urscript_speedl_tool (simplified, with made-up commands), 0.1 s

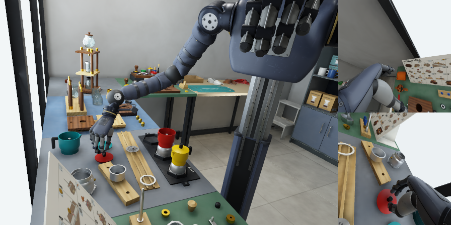R -216 493 810, 0 100 0, -32 0 -95, 24, tips 15 27 124, 24 66 126, 6 67 125, -10 40 66, -21 39 60. L 119 2 299, 0 100 0, 50 0 87, 96, tips 15 12 123, 21 -106 124, 4 -106 125, -13 -107 122, -28 -104 102. Base. Camera 538, 4 35 94, 99 -11 0

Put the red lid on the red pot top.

right: speedl(in_tool([0.009, -0.005, 0.061, 0.00, 0.00, 0.00]), a=5)
right: rq_move(191)
right: set_thumb([0.000, 0.000, 0.000])
right: set_index([0.000, 0.000, 0.000])
right: set_middle([0.000, 0.000, 0.000])
right: set_ring([0.000, 0.000, 0.000])
right: set_little([0.000, 0.000, 0.000])
left: speedl(in_tool([0.000, 0.000, 0.000, 0.00, 0.00, 0.00]), a=5)
left: rq_move(0)
left: set_thumb([0.000, 0.000, 0.000])
left: set_index([0.000, 0.000, 0.000])
left: set_middle([0.000, 0.000, 0.000])
left: set_ring([0.000, 0.000, 0.000])
left: set_little([0.000, 0.000, 0.000])
set_base([0.000, 0.000, 0.00])
